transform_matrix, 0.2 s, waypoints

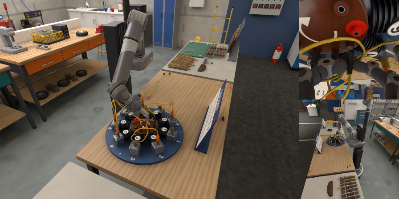R 274 -433 954, 35 49 -80, -79 61 3, 8, tips 0 -15 158, 30 94 176, 0 16 162, -30 94 176. Base. Camera 571 -1275 1644, -25 79 -56, 96 29 0
matrix: -0.504 -0.790 0.349 0.274 -0.619 0.613 0.491 -0.433 -0.602 0.031 -0.798 0.954; gripper: 0.008; thumb: 0.000 -0.015 0.158; index: 0.030 0.094 0.176; middle: 0.000 0.016 0.162; ring: -0.030 0.094 0.176
base: 0.000 0.000 0.000

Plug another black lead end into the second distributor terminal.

matrix: -0.505 -0.790 0.349 0.274 -0.621 0.613 0.488 -0.433 -0.599 0.030 -0.800 0.953; gripper: 0.000; thumb: 0.000 0.008 0.141; index: 0.030 0.095 0.176; middle: 0.000 -0.024 0.128; ring: -0.030 0.095 0.176
